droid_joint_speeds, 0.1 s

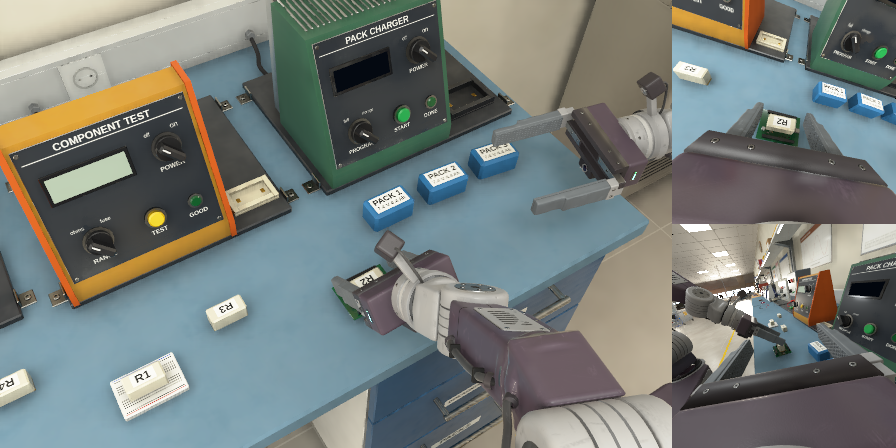R joints 31 29 107 75 99 40, 440 -128 151, 25 97 -7, 97 -25 4, 110. L joints -22 -3 138 81 -14 118, 459 94 54, 75 -4 -66, 0 -100 7, 70. Torso joints 427. Camera 48 388 793, 53 -32 -78, -51 -86 0

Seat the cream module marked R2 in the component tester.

[0.00, 0.00, 0.00, 0.00, 0.00, 0.00, 0.00, -0.01, 0.15, 0.22, -1.47, -0.27, 1.50, 0.37, 0.000]
